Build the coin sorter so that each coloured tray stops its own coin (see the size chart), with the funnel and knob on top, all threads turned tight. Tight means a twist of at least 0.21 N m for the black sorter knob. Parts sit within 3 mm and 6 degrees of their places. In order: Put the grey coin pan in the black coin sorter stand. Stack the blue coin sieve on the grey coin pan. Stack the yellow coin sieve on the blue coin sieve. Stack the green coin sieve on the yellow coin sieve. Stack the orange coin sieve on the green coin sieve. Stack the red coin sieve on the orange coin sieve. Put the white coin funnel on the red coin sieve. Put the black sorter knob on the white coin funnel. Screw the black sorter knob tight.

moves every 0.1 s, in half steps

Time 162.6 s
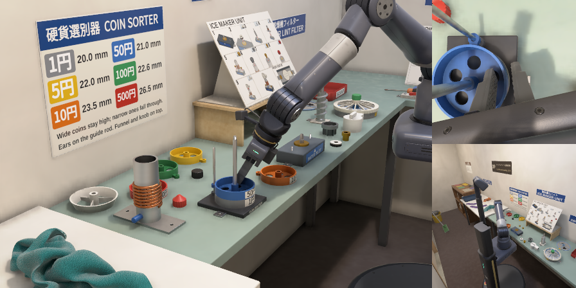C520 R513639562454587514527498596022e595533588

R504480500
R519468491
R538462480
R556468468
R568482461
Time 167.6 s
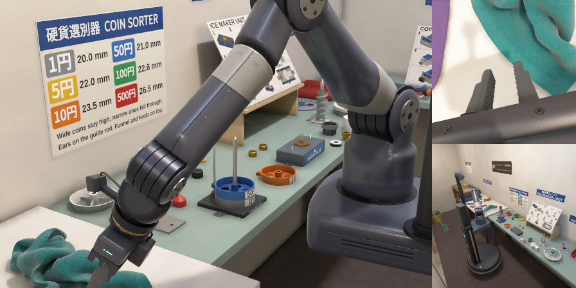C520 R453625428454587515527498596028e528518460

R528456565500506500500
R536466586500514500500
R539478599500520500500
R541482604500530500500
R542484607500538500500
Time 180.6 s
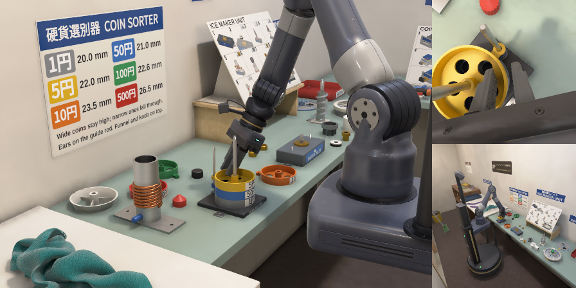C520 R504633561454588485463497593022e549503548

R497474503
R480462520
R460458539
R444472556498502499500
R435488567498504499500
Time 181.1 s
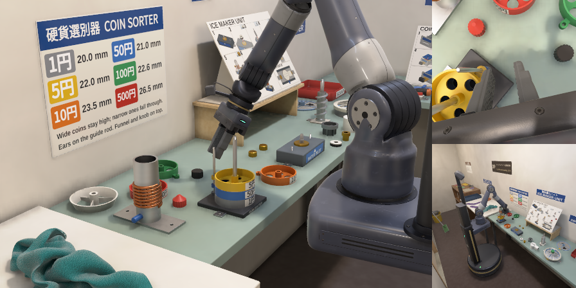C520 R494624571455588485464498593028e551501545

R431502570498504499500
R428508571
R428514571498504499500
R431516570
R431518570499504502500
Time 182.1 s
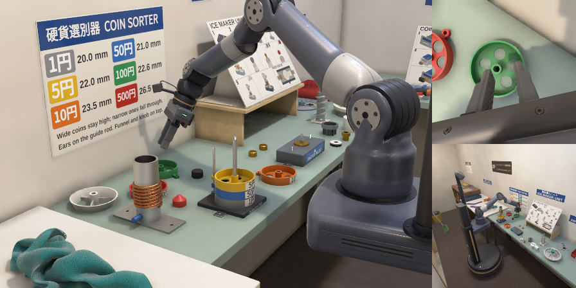C520 R456633610455588484470501595028e531533565

R463526538
R482522516
R493512506
R499504502
R503500499500502500500
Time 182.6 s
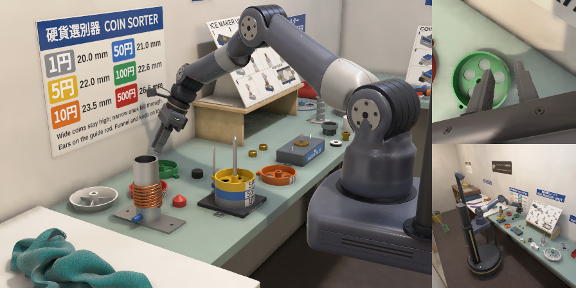C520 R453637614455588485470501595028e528542569

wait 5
R500500500
hold
R503500499
R503500499
hold
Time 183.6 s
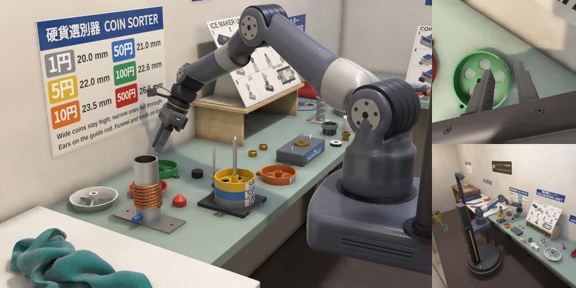C520 R453637614455588485470501596028e528542569

R501506498
R501518498
R501530498
R503542499
R503542499502498501500
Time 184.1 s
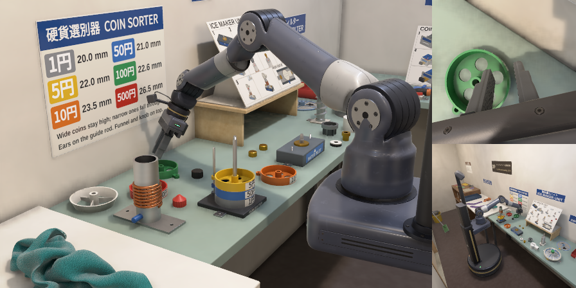C520 R453643614455588485470501595028e527546570

R501536498
R500522500500500500500
hold
hold
hold
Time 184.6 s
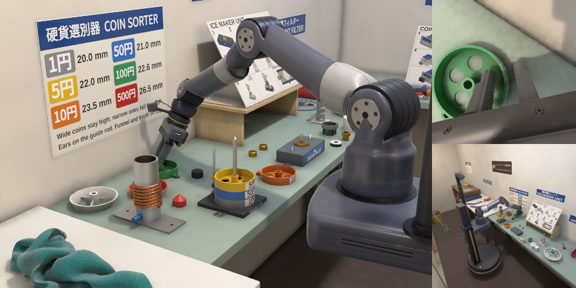C520 R453648614455588485470501595028e526549571

R501500498500500500472
hold
hold
hold
hold
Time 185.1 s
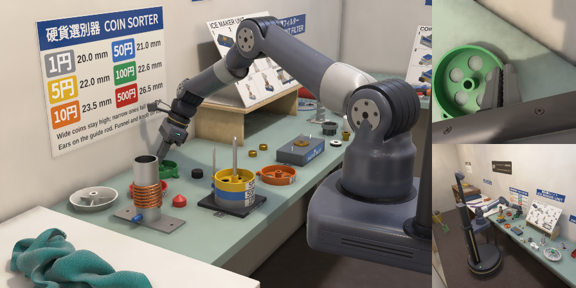C520 R453648614455588485470501595003e526549571

hold
hold
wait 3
R503486499
R504468495500498500500
R511444481500484500500
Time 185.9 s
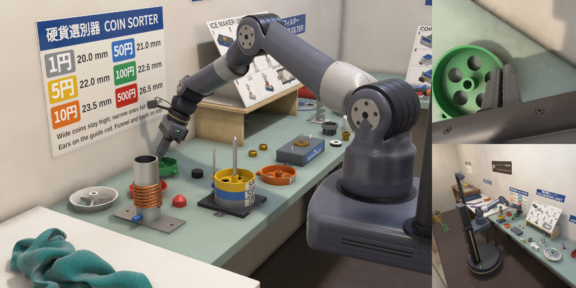C520 R453646614455588485470501595002e527547570

R518430464500468500500
R520434452498448499500
R517450442497432497500
R516460439497424497500
R519462438497424497500
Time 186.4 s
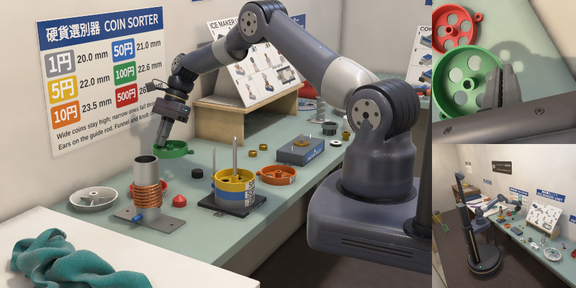C520 R457628601470588464426502567002e527539566

R524464436497424497500
R528464434499422497500
R531464435500426496500
R535462432500424496500
R541464433500424496500
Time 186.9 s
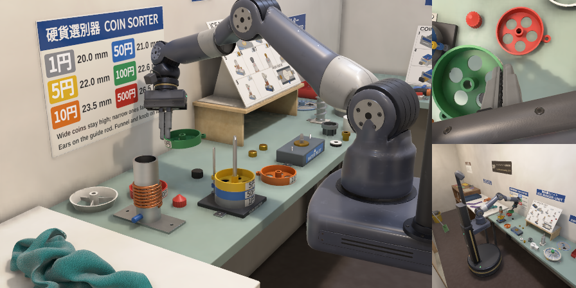C520 R464618583504588453400505502002e522536559

R546462433502424496500
R549462436502426496500
R554462439502424496500
R558466440502424496500
R561466442502424496500
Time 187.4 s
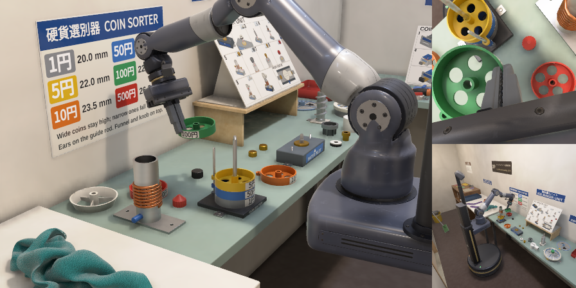C520 R478607566536588469425508435002e522520543

R563466447503426499500
R567468449503424499500
R570470453503424499500
R573474456503424499500
R574478457504426500500
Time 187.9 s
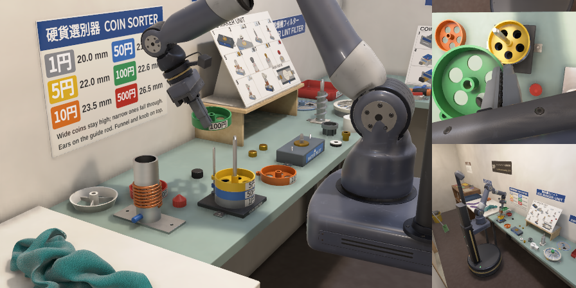C520 R494599553547588499480510403002e535501524

R575486459504428500500
R575500459502436501500
R569510459500450500500
R551516466500470500500
R530518478500488500500
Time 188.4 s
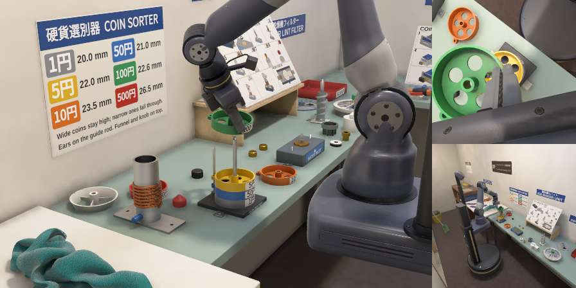C520 R514598541538588528539513409002e553490511

R513512491
hold
R502502501
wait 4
R501504503
hold
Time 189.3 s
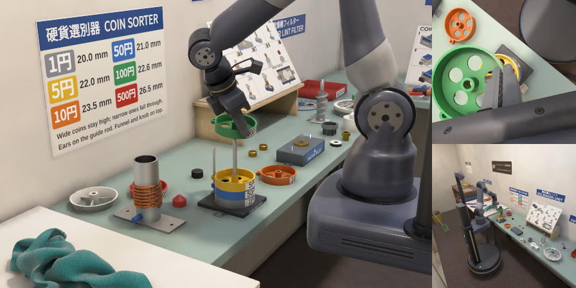C520 R516600540538588528539512409002e554490511

hold
hold
R502514501
R502524501
R502528501
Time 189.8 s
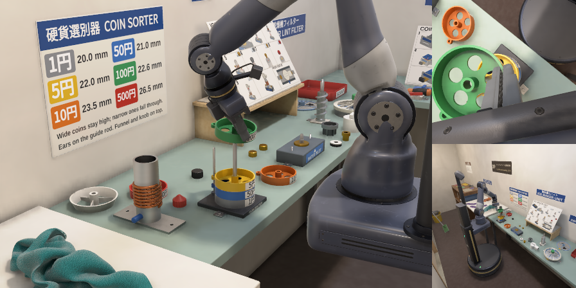C520 R516603540538588528539512409002e552491511

R503528499
R502520501496500498500
R501510503493500497500
R501504503495500498500
hold
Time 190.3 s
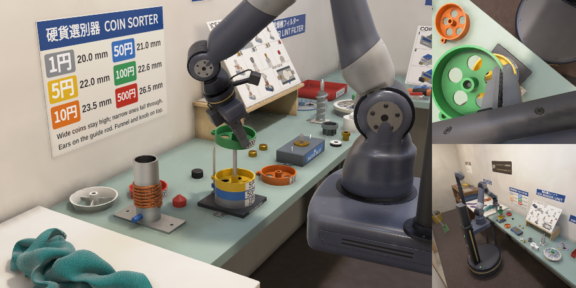C520 R516607540539588525540509409002e548492513

hold
R500502500495500496500
R500506500490500493500
R501516503486500492500
R501524503485500489500
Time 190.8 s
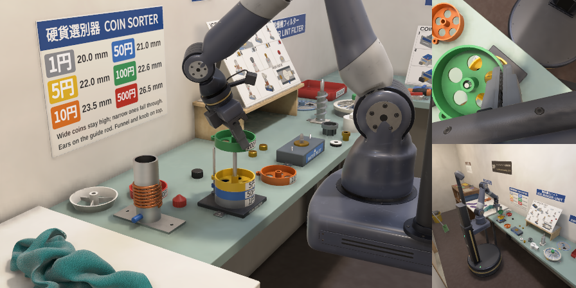C520 R516609540544588518540499408002e545494515

R501532503
R499538502
R502546501
R502554501
R502554501
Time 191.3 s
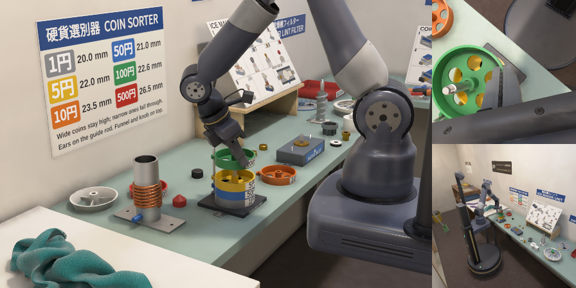C520 R516621540546587516540496408002e536499518

R502548501
R502536501
R502524501
R502512501
R502504501
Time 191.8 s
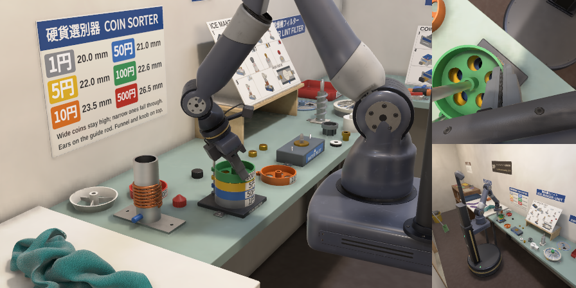C520 R516628540546587516540496408002e530504520

hold
hold
R502502501498500499520
hold
hold
hold
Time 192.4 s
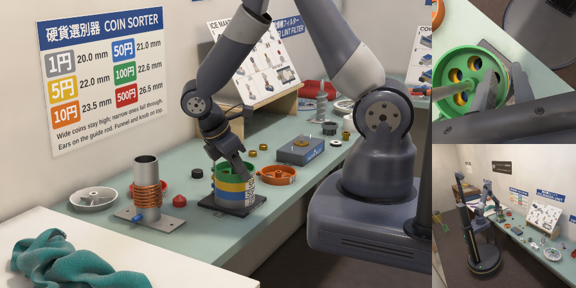C520 R516628541546587516540495408022e530504520

hold
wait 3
R502488501500500500506
R507472503
R526456512
R548446524
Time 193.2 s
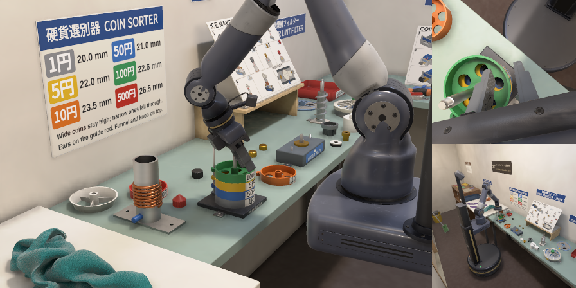C520 R519620542546587516540495408028e535500519

R568448535502498501500
R581458543
R581478554502498501500
R573498566504498500500
R560522576
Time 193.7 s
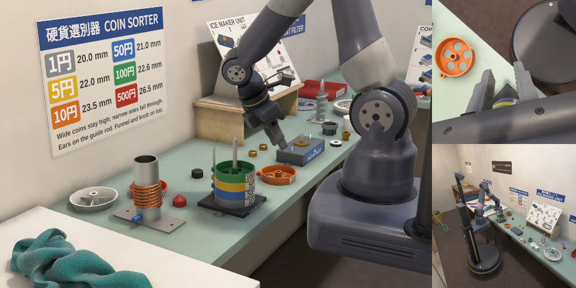C520 R538613555545588518541497409028e553492521

R544544582503498499500
R528560583502496501500
R518570581504496502500
R514570570
R512568560
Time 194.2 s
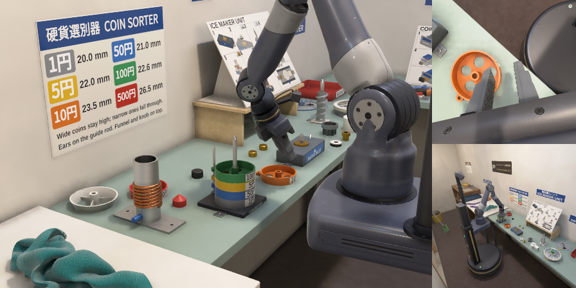C520 R547629577544587520543499410028e547500539

R508556541
R503538519
R500520504502498501500
hold
R500502500
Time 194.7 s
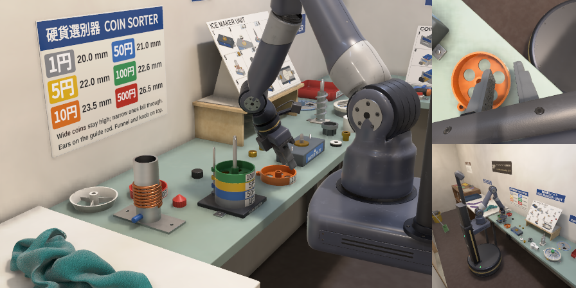C520 R547636581544587521544499410028e543506547

hold
R500504500
R500514500
R500526500
R502538501
R503544499
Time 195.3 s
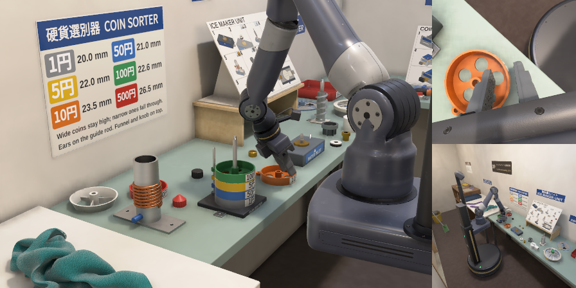C520 R547642581544587521544499410028e540510550

R501540498
R501530498
R500516500
hold
hold
hold
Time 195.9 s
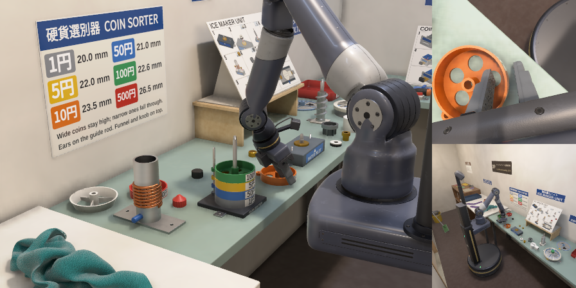C520 R547647581544587521544499410028e537515554

R503502499500502500472
hold
R500502500500500500500
hold
hold
